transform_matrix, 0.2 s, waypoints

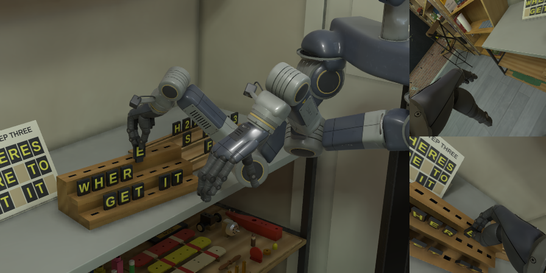R 505 -426 157, 2 -8 -100, 30 -95 8, 3, tips 15 38 124, 23 57 125, 6 56 125, -10 42 56, -22 42 51. L 505 115 261, 0 0 -100, -100 0 0, 96, tips 15 12 123, 21 -106 124, 4 -106 125, -13 -107 122, -28 -104 102. Base. Camera 1078 1220 843, -40 -85 -36, -91 42 2
right matrix: 0.953 0.301 0.024 0.505 0.302 -0.950 -0.080 -0.426 -0.001 0.083 -0.997 0.157; gripper: 0.003; thumb: 0.015 0.038 0.124; index: 0.023 0.057 0.125; middle: 0.006 0.056 0.125; ring: -0.010 0.042 0.056; little: -0.022 0.042 0.051
left matrix: -0.001 -1.000 -0.002 0.505 -1.000 0.001 0.002 0.115 -0.002 0.002 -1.000 0.261; gripper: 0.096; thumb: 0.015 0.012 0.123; index: 0.021 -0.106 0.124; middle: 0.004 -0.106 0.125; ring: -0.013 -0.107 0.122; little: -0.028 -0.104 0.102
base: 0.000 0.000 0.000

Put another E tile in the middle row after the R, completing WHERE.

right matrix: 0.952 0.305 0.022 0.507 0.306 -0.949 -0.078 -0.417 -0.002 0.081 -0.997 0.136; gripper: 0.000; thumb: 0.017 0.056 0.117; index: 0.022 0.049 0.122; middle: 0.005 0.047 0.121; ring: -0.011 0.042 0.056
left matrix: -0.001 -1.000 -0.001 0.505 -1.000 0.001 0.001 0.114 -0.001 0.001 -1.000 0.261
